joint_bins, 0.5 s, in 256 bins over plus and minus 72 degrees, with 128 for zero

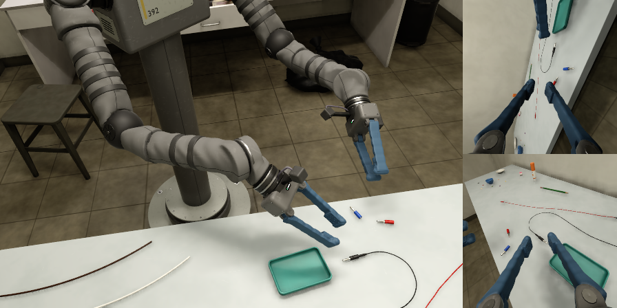R joints 44 14 -30 67 -163 52 -14, 817 -132 81, 78 31 -55, 37 -93 0, 36. L joints 38 8 -20 66 -135 43 -135, 796 57 96, 74 -59 -33, -32 12 -94, 24. Camera 1006 -524 740, -56 43 -71, 67 74 -8

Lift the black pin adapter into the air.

138 125 114 108 135 118 137 75 132 122 129 114 135 116 116 49
